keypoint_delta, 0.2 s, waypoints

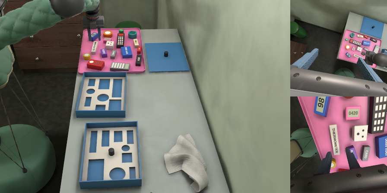R -259 880 1526, 0 100 0, 99 0 11, 39. L -329 490 1806, 43 90 6, 14 0 -99, 110. Base. Camera 966, 1 65 76, 100 -2 0

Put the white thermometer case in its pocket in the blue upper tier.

R492525516498501507499501495 L501500500499500499499501499 B500500500
